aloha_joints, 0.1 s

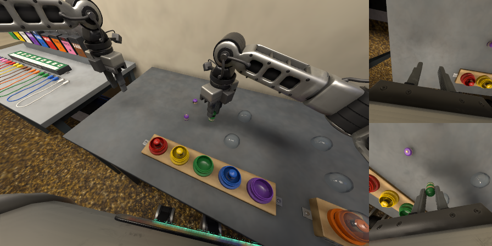R joints 78 18 -75 92 -101 101 26, 446 -35 106, 1 0 -100, 71 -70 1, 22. L joints 121 55 -125 92 -73 82 13, 470 330 157, 0 0 -100, -30 -95 0, 40. Torso joints 413. Base. Head 10 51. Camera 115 13 430, 62 11 -77, 18 -98 0
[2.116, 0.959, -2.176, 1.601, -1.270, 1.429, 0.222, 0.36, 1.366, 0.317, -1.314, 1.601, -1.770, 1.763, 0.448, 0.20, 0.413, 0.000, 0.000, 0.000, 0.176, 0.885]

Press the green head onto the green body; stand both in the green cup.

[2.116, 0.959, -2.177, 1.601, -1.271, 1.428, 0.223, 0.36, 1.397, 0.364, -1.365, 1.827, -1.691, 1.749, 0.648, 0.00, 0.413, 0.000, 0.000, 0.000, 0.173, 0.883]
